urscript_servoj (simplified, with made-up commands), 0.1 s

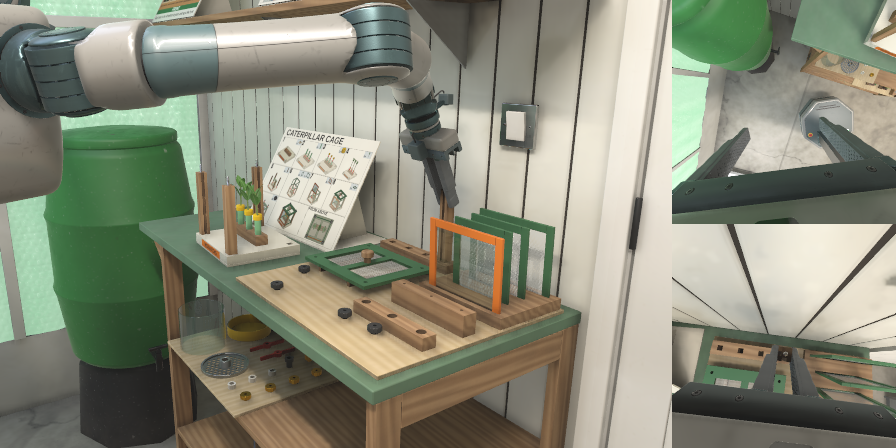R joints 104 63 -116 86 -103 60 -128, 707 -575 169, 38 -18 -91, -42 -91 0, 21. L joints 110 79 -83 128 -70 108 -127, 397 418 339, 0 0 -100, 0 -100 0, 128. Torso joints 786. Base. Camera -484 -1012 456, 83 50 -26, 52 -86 0
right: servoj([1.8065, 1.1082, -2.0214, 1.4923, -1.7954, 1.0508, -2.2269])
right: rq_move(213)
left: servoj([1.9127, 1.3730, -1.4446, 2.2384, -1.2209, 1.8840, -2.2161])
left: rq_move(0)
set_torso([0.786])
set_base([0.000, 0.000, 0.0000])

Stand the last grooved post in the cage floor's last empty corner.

right: servoj([1.8242, 1.1111, -2.0139, 1.4956, -1.7868, 1.0734, -2.2359])
right: rq_move(253)
set_base([0.000, 0.000, -0.0001])
